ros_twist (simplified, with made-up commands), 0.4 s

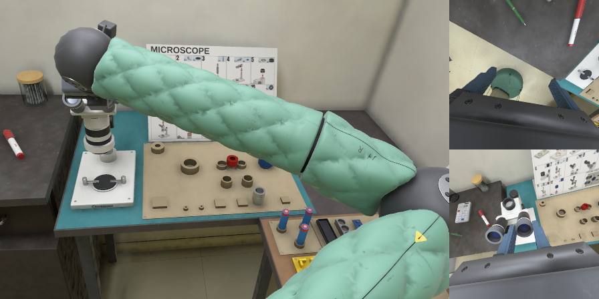R 749 -132 313, 70 19 -69, 24 -97 -2, 34. L 670 237 255, 0 0 -100, 50 -87 0, 110. Camera 118 -381 680, 81 0 -59, 7 -99 10

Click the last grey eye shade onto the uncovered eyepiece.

right_twist: {linear: {x: -0.017, y: -0.002, z: 0.017}, angular: {x: 0.00, y: 0.00, z: 0.00}}
right_gripper: {position: 0.024}
left_twist: {linear: {x: 0.003, y: 0.002, z: -0.002}, angular: {x: 0.00, y: 0.00, z: 0.00}}
left_gripper: {position: 0.110}
